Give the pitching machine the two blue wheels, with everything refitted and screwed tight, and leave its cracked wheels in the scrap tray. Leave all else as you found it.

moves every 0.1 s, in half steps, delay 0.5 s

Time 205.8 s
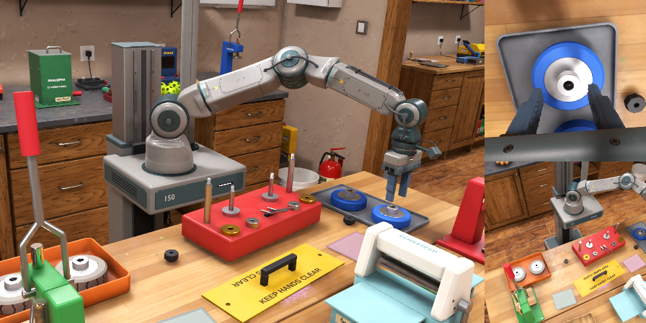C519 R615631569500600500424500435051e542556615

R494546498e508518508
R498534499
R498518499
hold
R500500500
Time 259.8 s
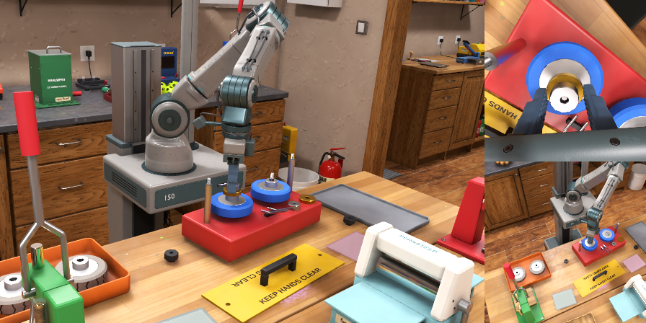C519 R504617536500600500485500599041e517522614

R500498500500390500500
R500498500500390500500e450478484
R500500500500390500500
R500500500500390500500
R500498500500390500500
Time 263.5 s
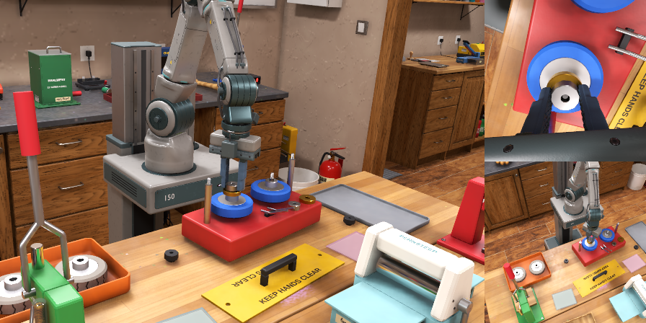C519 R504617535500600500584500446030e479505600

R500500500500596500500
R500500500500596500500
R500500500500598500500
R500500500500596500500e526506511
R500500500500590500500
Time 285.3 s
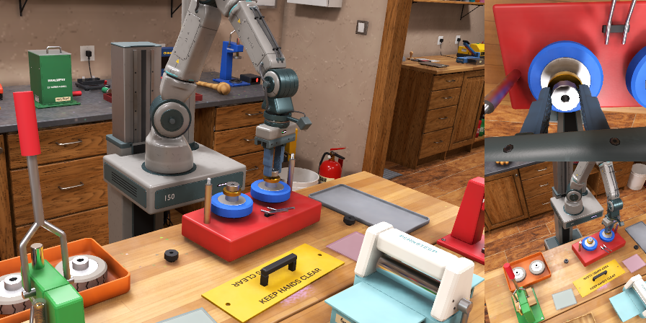C519 R529616561499600500422500438031e486506617

R500502500498604499500
R500502500498602499500
R500502500500602500500
R498502499500604500500e555538542
R498502499498604499500
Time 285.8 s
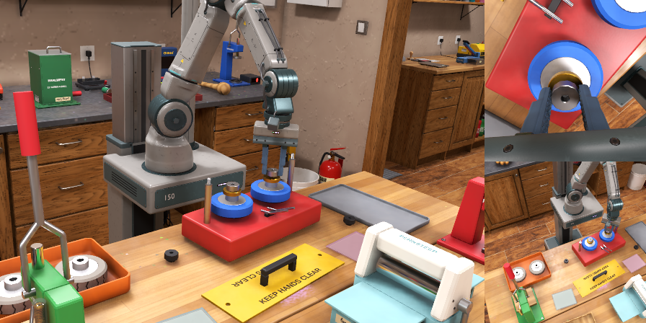C519 R529616561500600501404500529031e494509625

R498504499498604499500
R498504499500600500500
R498504499500580500500
R500504500499554502511
R500504500499528502500
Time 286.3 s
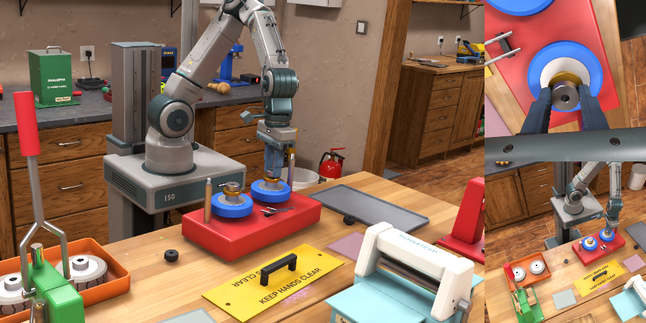C519 R529616561500600500469500595031e507518636

R500504500500510500500
hold
R498498501500494500500
R500498500500454500500
R500500500500412500500
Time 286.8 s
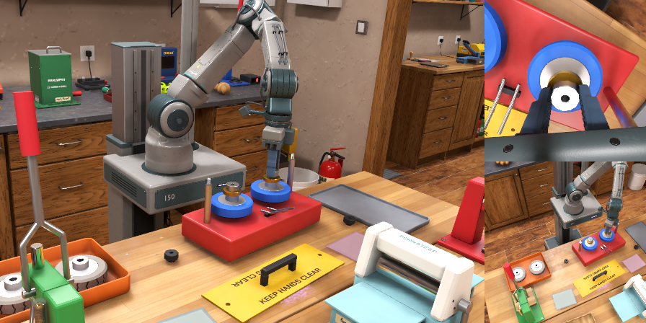C519 R529616561500600500530500595042e516526641

R499500498500394500500e450454470
R500498500500390500500
R502498501500388500500
R498498499500390500500
R498498499500390500500
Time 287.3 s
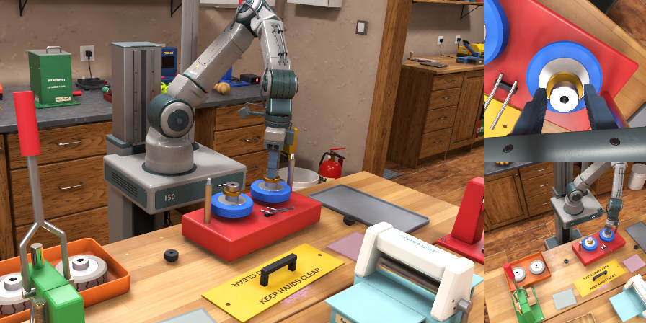C519 R529617561500600500498500600042e511521638

R500500500500390500500e457474461
R501500498500390500500
R502500501500390500500
R500498500499390502500
R500498500499390502500
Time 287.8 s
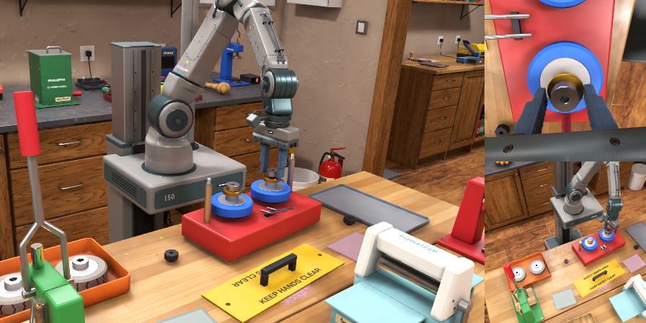C519 R529616561500600500413500549042e496510627

R500500500500390500500e481494480
R500500500500390500500
R500500500500390500500
R501498498499390502500
R500500500499390502500
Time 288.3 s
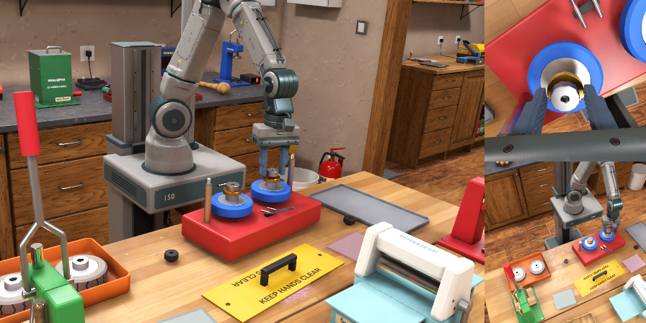C519 R529616561500600500414500449042e487506617

R500500500500390500500
R498500499500390500500
R500500500499390502500e495500495
R500500500499390502500
R500500500500390500500
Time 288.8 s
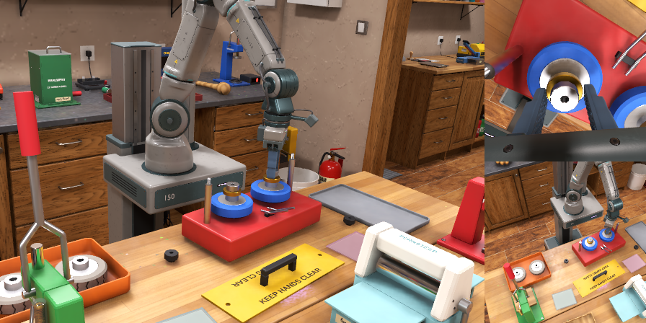C519 R529616561500600500501500400042e482504613

R498498499500390500500
R500500500500388500500
R502500501499388502500
R500500500499394502500
R498500499500418500500
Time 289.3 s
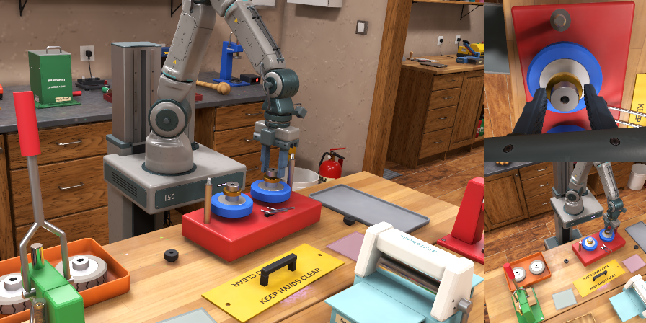C519 R529616561500600500587500450042e480504610

R500500500500444500500
R500500500500470500500
hold
hold
R500500500500502500460
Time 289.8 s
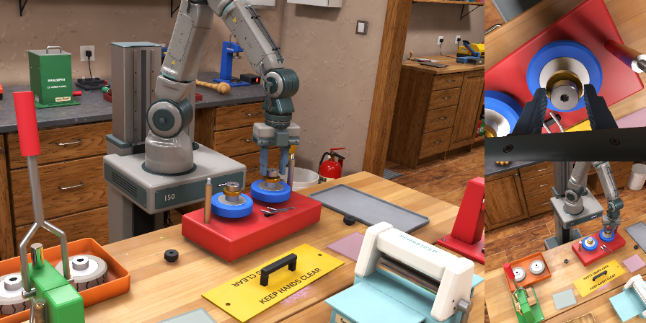C519 R529616561500600500591500542042e478504608

R500500500500502500460
R500500500500500500469
hold
hold
hold
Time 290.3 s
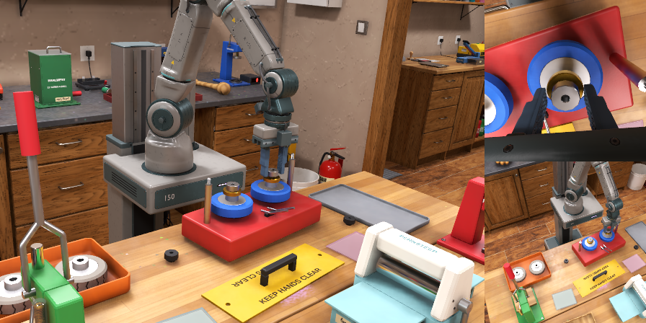C519 R529616561500600500584500554031e478504608

R500500500500546500500e508500508
R500500500501594498500
R500500500501610498500
R500500500501610498500
R500500500501610498500
R500500500501612498500
R500500500501612498500e509502513
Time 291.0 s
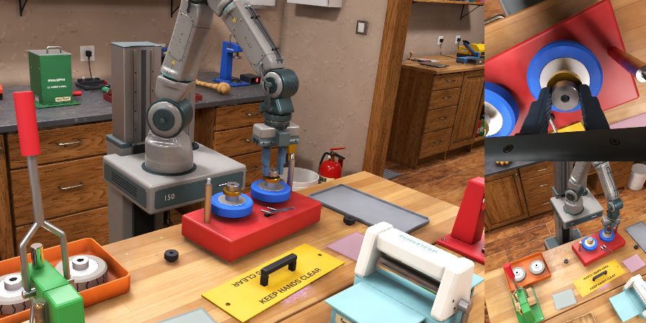C519 R529616561500600500597500523031e479504609

R500500500501610498500
R502500501498610499500
R502500501498610499500
R502500501499612498500
R502500499499612498500e512502516
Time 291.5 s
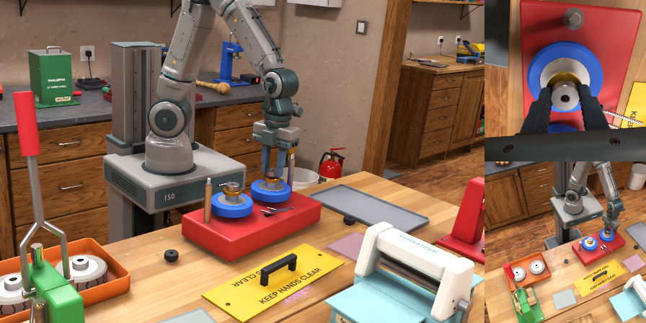C519 R529616561500600500569501427031e481504611

R501500498499610498500
R501500498500610500500
R501500498500610500500e519506520
R501500498498610499500
R501500498498610499500
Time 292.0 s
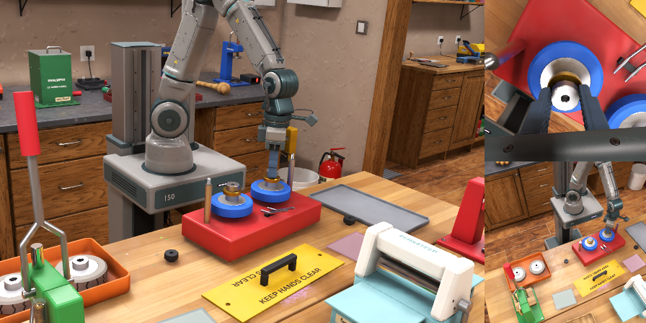C519 R529617561500600500471500404031e484505614

R501500498501612498500e533512532
R501502498500612500500
R500502500498610499500
R500502500498610499500
R500502500500610500500
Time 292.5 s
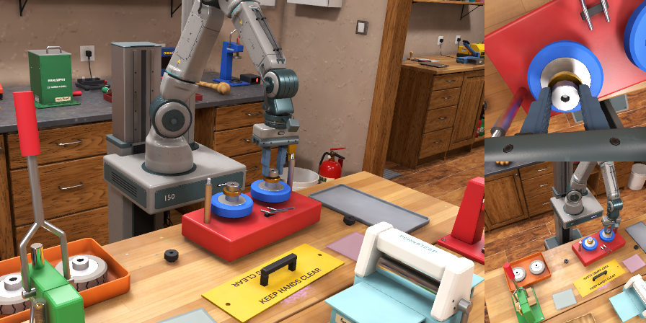C519 R529617561500600500403500476031e489506619

R498502499500610500500e558536545
R498502499498610499500
R498502499498612499500
R498504499500606500500
R498504499499584502500
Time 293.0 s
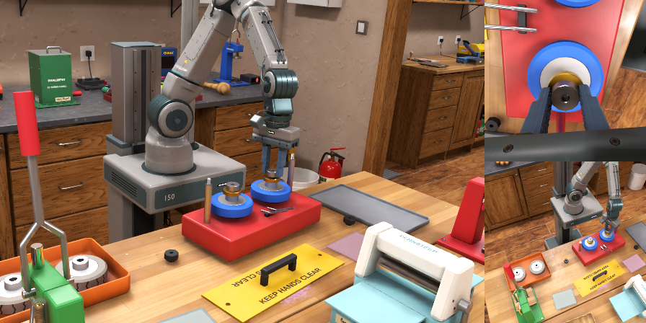C519 R529617561500600501431500572031e500512629

R498504499499556502510
R498502499500528500500
hold
hold
R499502502499492502500
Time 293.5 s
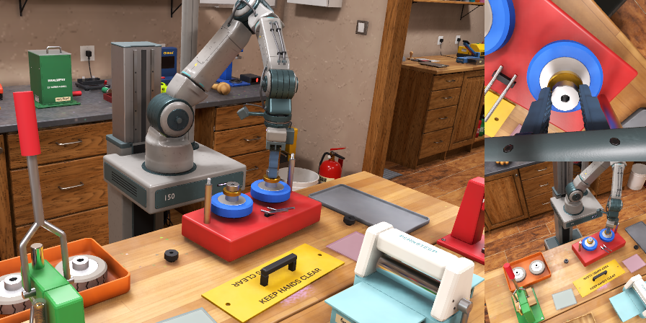C519 R529616561500600500519500598031e514523640

R500502500499454502500
R500500500500412500500
R498498499500392500500
R498498499500390500500
R501498498500390500500e449462461
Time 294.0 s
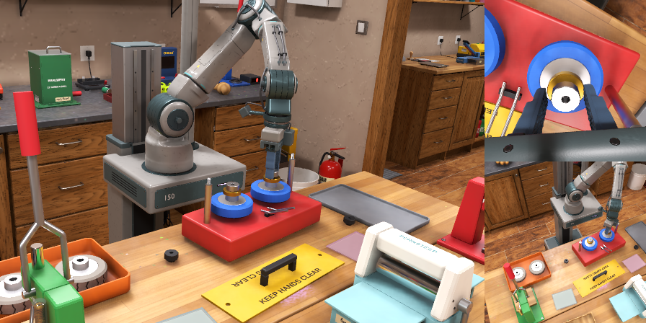C519 R529617561500600500530500596041e516525641

R501498498500390500500
R500498500500390500500
R500498500500390500500
R500500500499390502500
R500500500499390502500
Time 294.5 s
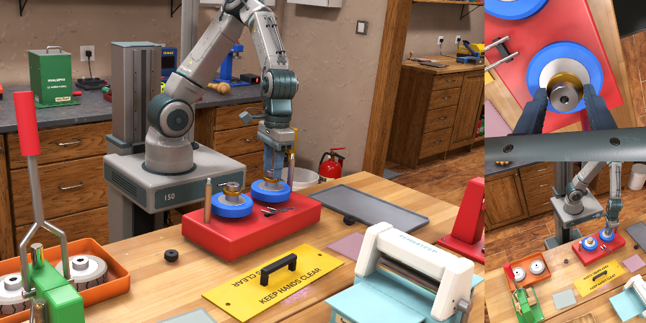C519 R529617561500600500440500580041e502513631

R500500500500390500500e473490472
R500498500502390501500
R500498500499390502500
R500500500500390500500
R500500500500390500500
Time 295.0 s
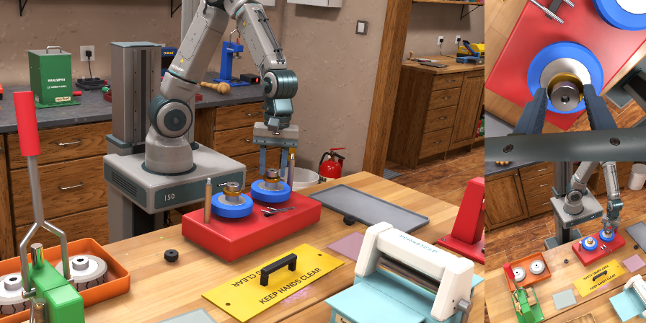C519 R529617561500600500401500488041e490507620

R500500500499390502500
R500500500499390502500e492498492
R500500500500390500500
R500500500500390500500
R498500499500390500500
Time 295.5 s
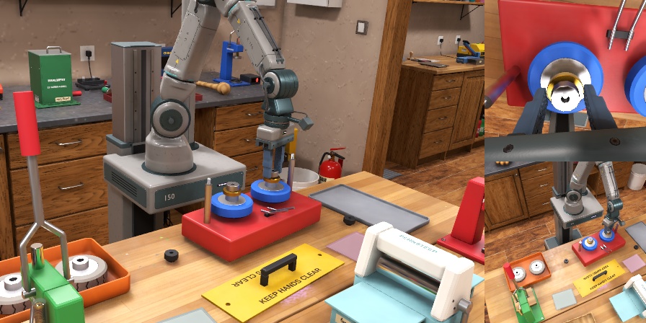C519 R529617561500600500460500408041e484505614

R500500500499390502500
R500498500499390502500
R500498500500390500500
R500500500500390500500e499500498
R500500500500388500500
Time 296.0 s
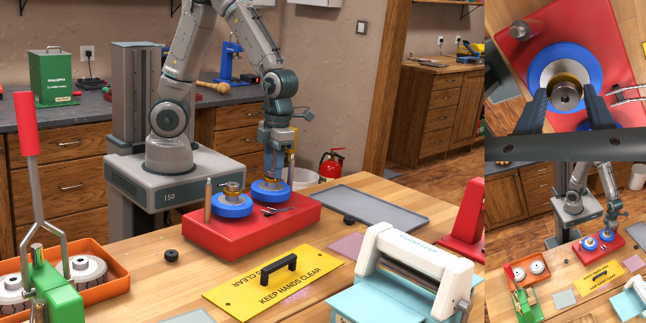C519 R529617561500600500559500419041e481504611

R502500501500392500500
R499500498500416500500
R498500499500444500500
R500500500500472500500
R500500500
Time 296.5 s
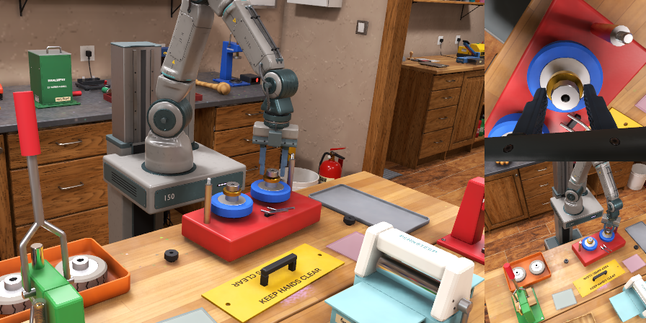C519 R529617561500600500599500511041e479504609

hold
R500500500500500500460
hold
hold
hold
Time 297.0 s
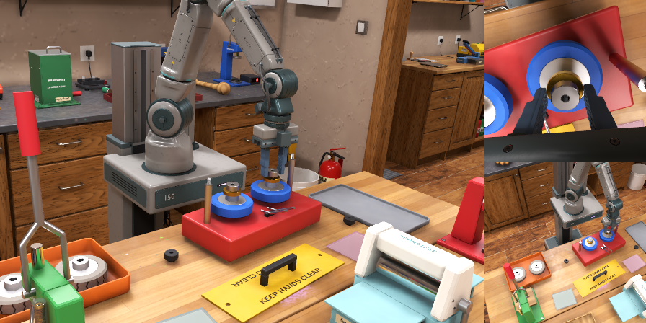C519 R529617561500600500584500554041e479504608

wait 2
R500500500500546500500
R500500500500594500500
R500500500500610500500
R500500500500610500500
R500500500500610500500e509502511
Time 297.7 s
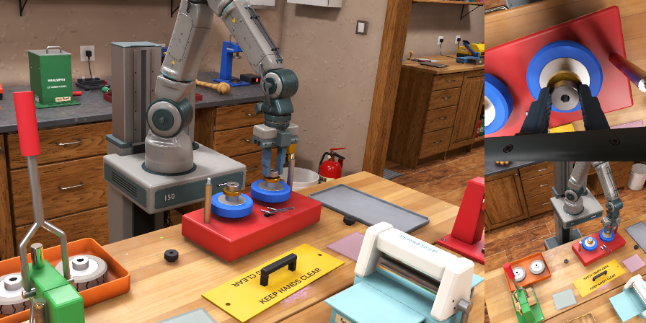C519 R529617561500600500584500554031e479504608

R500500500500610500500
R500500500501612498500
R500500500501612498500
R502500501500610500500e511502513
R502500501500610500500
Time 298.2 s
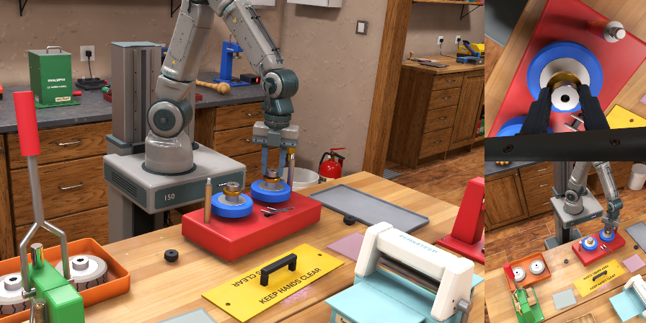C519 R529617561500600500592500462031e480504610

R502500501499610498500
R502500499499612498500
R501500498500612500500e518504517
R501500498500610500500
R501500498498610499500
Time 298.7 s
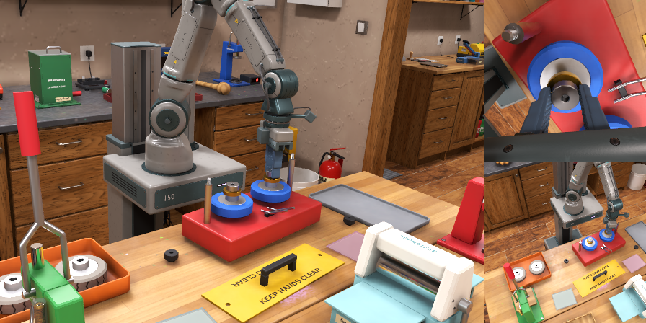C519 R529617561499600500513500401031e482505612

R501502498498610499500e523506523
R501502498499610498500
R501502498498612499500e531512529
R501502498500612500500
R501502498501610498500e539520538
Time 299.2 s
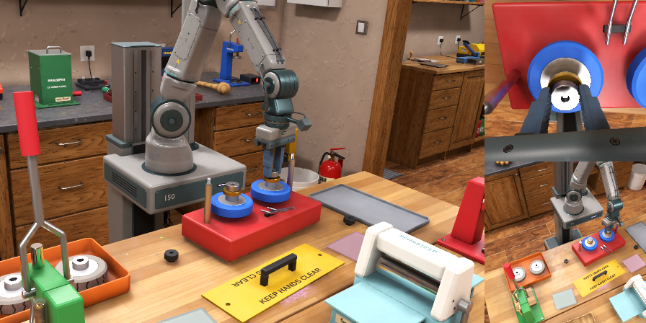C519 R529617561499600500421500439031e486506616

R500502500498610499500
R500502500498610499500
R498502499500610500500
R498502499500612500500
R498504499498612499500
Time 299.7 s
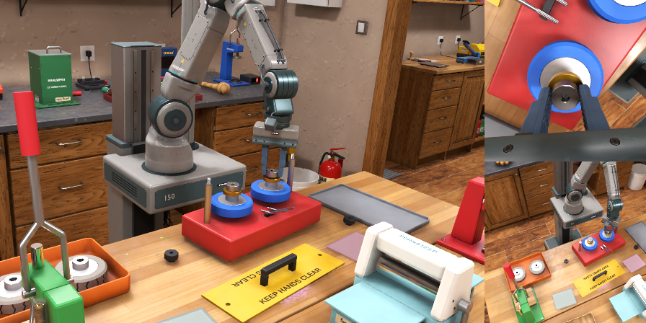C519 R529617561500600501407500538031e495509625

R498504499498606499500e561550542
R498504499500584500500
R498504499500556500510
R498504499499528502500
hold
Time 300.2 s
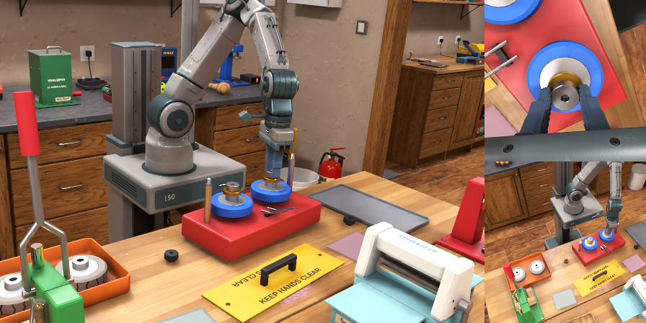C519 R529617561500600500486500599031e508518636

hold
hold
hold
R499500502498492499500
R500500500500454500500
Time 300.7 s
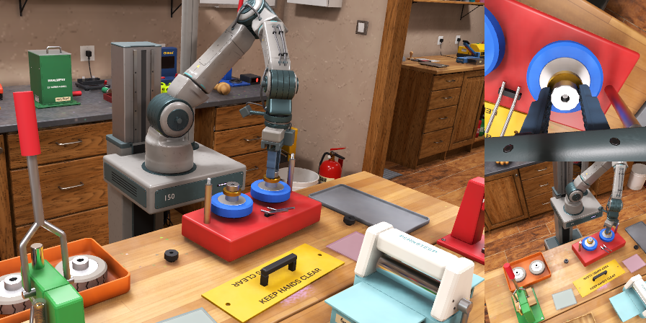C519 R529617561500600500532500595031e516525641

R498498499500412500500
R499498498500392500500
R500498500500390500500
R500498500500390500500
R500500500500390500500
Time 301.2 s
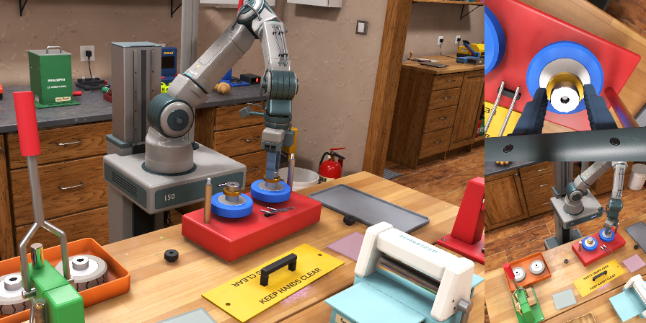C519 R529617561500600500518500598041e514523640

R500500500500390500500e455474461
R500498500499390502500
R500498500499390502500
R500500500502390501500
R501500498502390501500
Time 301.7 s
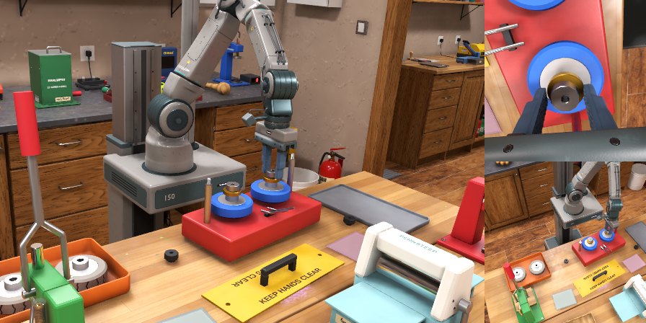C519 R529617561500600500425500566041e498511628

R501498498500390500500e477492477
R500498500500390500500
R499500502499390502500
R500500500500390500500
R500500500500390500500
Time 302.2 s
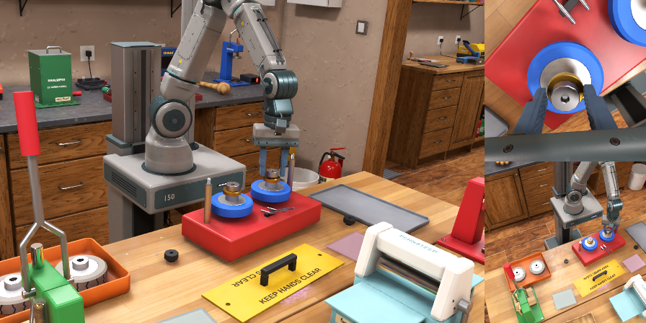C519 R529617561500600500405500468041e488506618

R498500499500390500500
R500500500499390502500
R500500500499390502500e495498495
R500500500500390500500
R500500500500390500500
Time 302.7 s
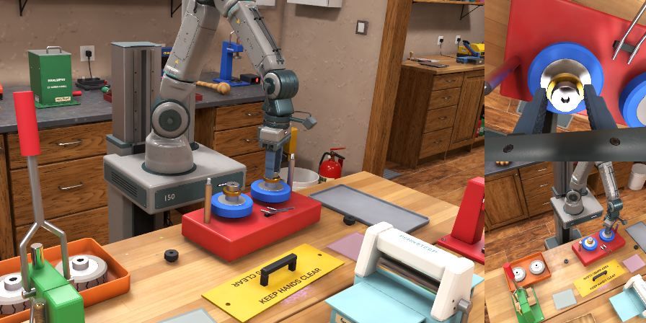C519 R529617561500600500480500402041e483505613

R498500499500390500500
R500498500500390500500
R500500500500388500500
R500500500500388500500
R500500500500394500500e498500499
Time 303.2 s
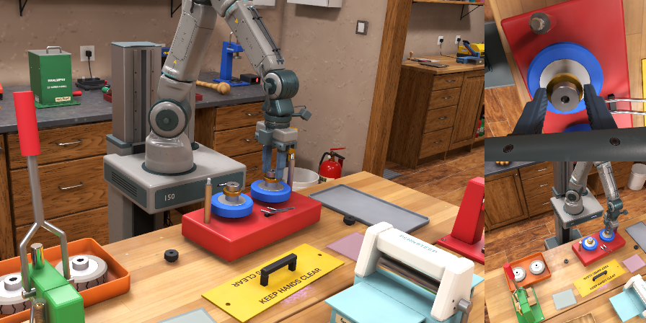C519 R529617561500600500574500433041e481504610

R500500500500418500500
R500500500500444500500
R501500498500470500500
hold
hold
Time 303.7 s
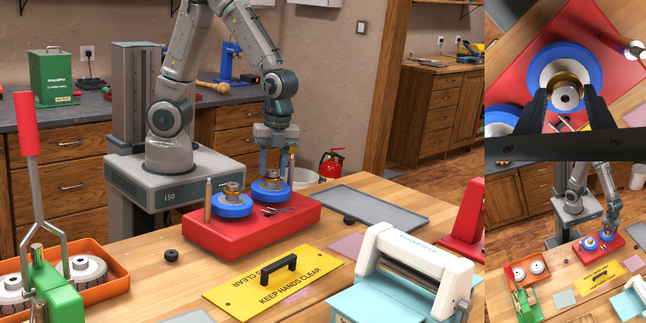C519 R529617561500600500595500530041e479504608

R500500500500502500460
hold
hold
hold
hold
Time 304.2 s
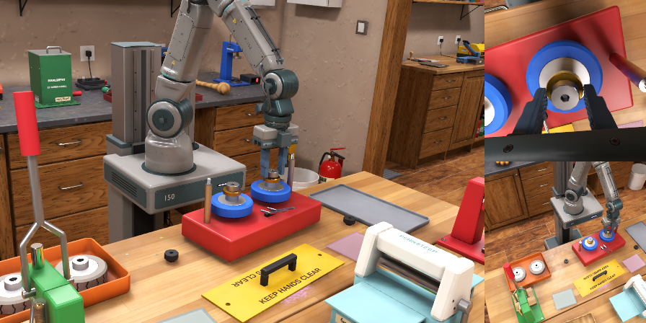C519 R529617561500600500584500554041e479504608

hold
R500500500500546500500
R500500500500592500500
R500500500500610500500
R500500500500610500500
R500500500500610500500
R502500501500610500500e509500513
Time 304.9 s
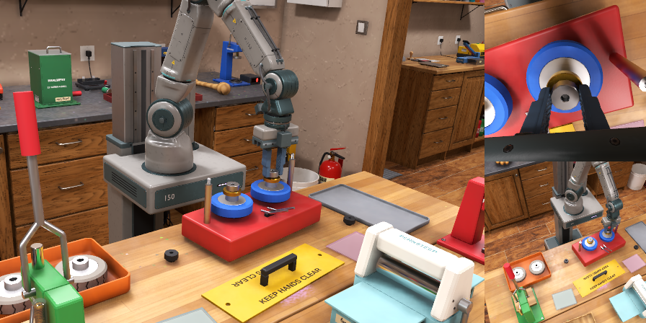C519 R529617561500600500591500542031e479504608

R502500501500612500500
R502500501498612499500
R502500501499610498500
R502500501501610498500e511502511
R502500501501610498500
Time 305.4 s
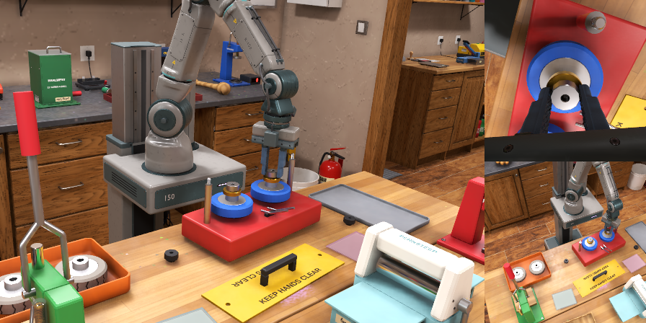C519 R529617561500600500582501443031e481504610

R502500499499612498500
R502500499499612498500
R502500499501610498500e518504517
R502500499500610500500
R502500499498610499500
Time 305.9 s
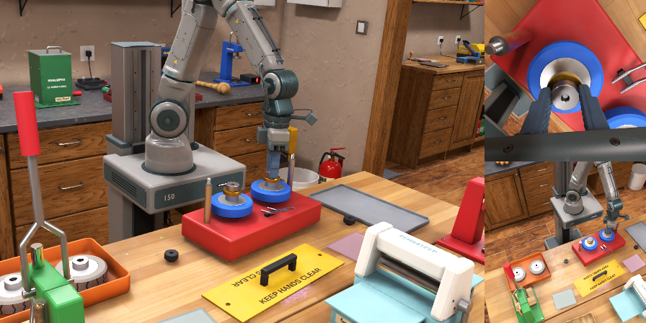C519 R529617561499600500493500400031e483505613

R501500498498612499500
R501502498498612499500e529512529
R501502498500610500500
R501502498500610500500e541520538
R501502498498610499500
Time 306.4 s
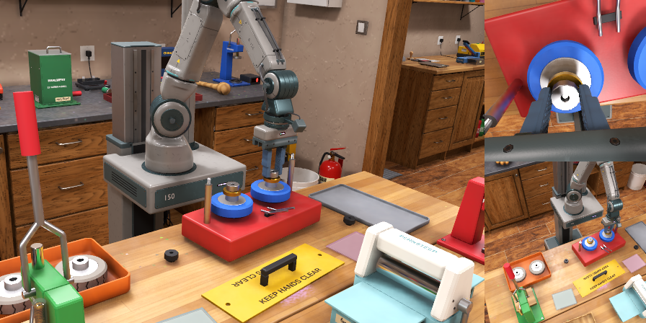C519 R529617561500600500410500456031e487506617

R499502498498610499500
R499502498498612499500e554532544
R498502499498612499500
R498502499498610499500
R498504499498606499500
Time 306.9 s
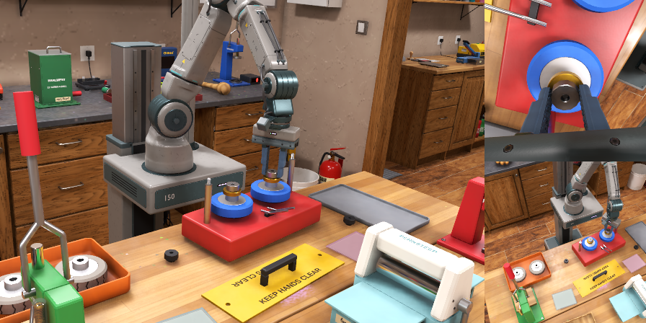C519 R529617561500600500417499556031e496510626

R498504499500584500500
R498504499500556500510e533532522
R498504501499528502500
R498502501
R498500499500502500500
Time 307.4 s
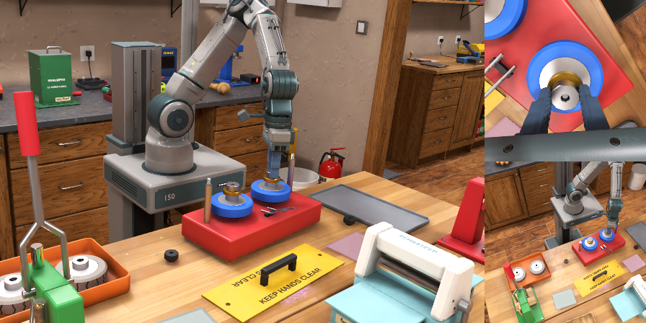C519 R529617561500600500506500600031e511520637

R498500499500492500500
R500500500500454500500
R500498500500412500500
R499498498500392500500
R501500498500390500500
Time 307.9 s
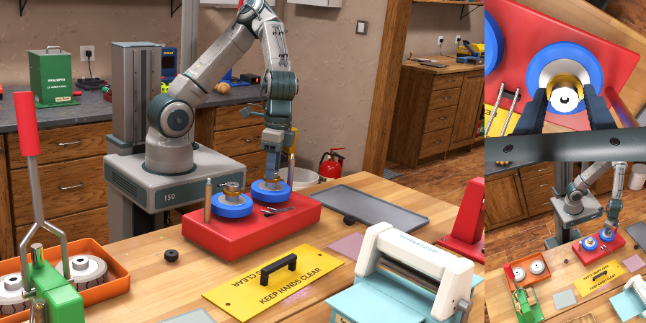C519 R529617561500600500532500595041e515525640

R502500501500390500500
R500498500500390500500
R498498499500390500500
R500498500500390500500e460478464
R500498500499390502500
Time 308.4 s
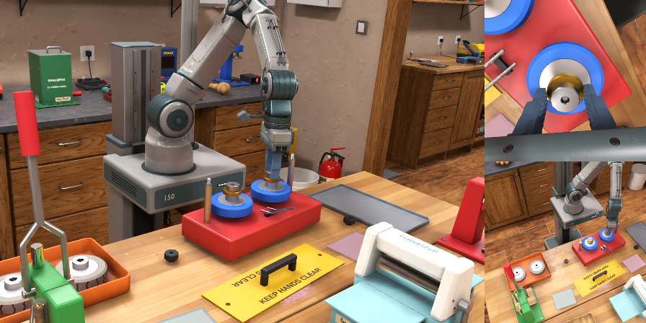C519 R529617561500600500458500591041e504515632

R500500500499390502500
R500500500502390501500
R500500500502390501500
R500500500500390500500
R500500500500390500500e485496486
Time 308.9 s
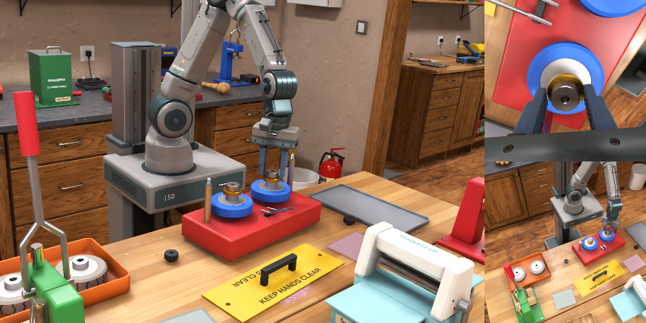C519 R529617561500600500400500509041e491507622

R500498500500390500500
R500498500499390502500
R501500498499390502500
R500500500500390500500
R500500500500390500500
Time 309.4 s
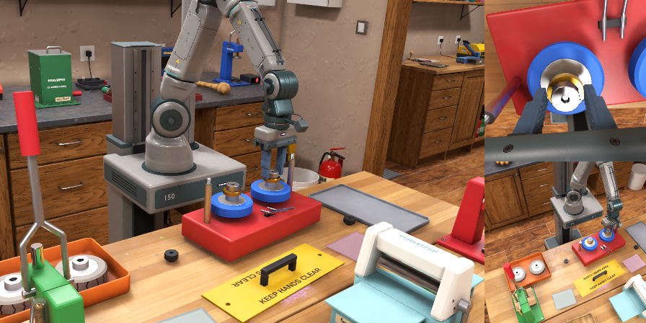C519 R529617561500600500442500419041e485505615

R498500499500388500500
R500500500500388500500e495500496
R500500500500390500500
R500500500500390500500
R501498498500390500500
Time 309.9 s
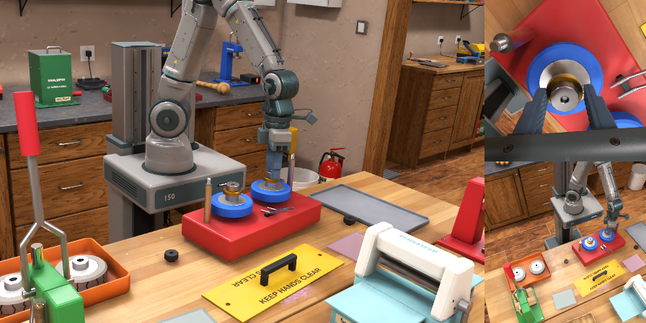C519 R529617561500600500541500409041e481504611

R500498500498390499500
R499500502498394499500
R500500500499416502500
R501500498499444502500
R500500500500472500500
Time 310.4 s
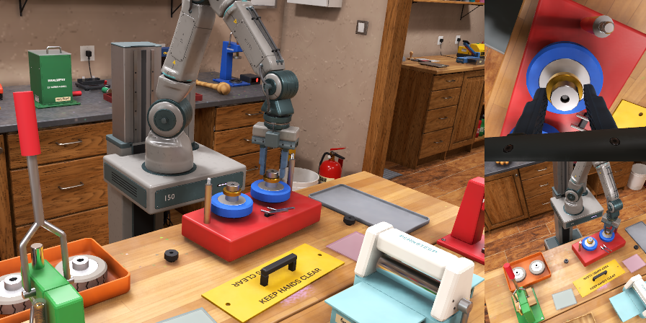C519 R529617561500600500599500490041e480504609

hold
hold
R501500498500500500460
hold
R500500500
